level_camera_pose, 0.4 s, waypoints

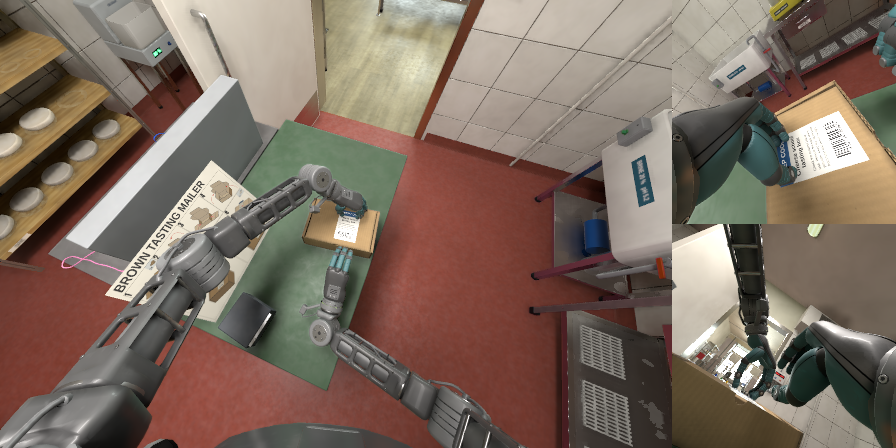R 16 677 198, 28 33 90, 6 -94 32, 26, tips 14 26 124, 21 67 125, 4 67 125, -12 68 122. L 49 711 353, 2 100 1, -100 2 6, 39, tips 13 -20 124, 21 -74 125, 4 -74 125, -13 -75 122. Base. Head 5 66. Camera 1663, 0 91 41, 100 0 0
R504669299528533590506406532026t500500500i500500500m500500500r500500500 L512678338502600501400502506039t500500500i500500500m500500500r500500500 B500500500 E500500

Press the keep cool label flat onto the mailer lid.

R504669299528532590505406532026t500499500i501500501m501500500 L512679336503600501400503506039t506501501m499501500r499500500
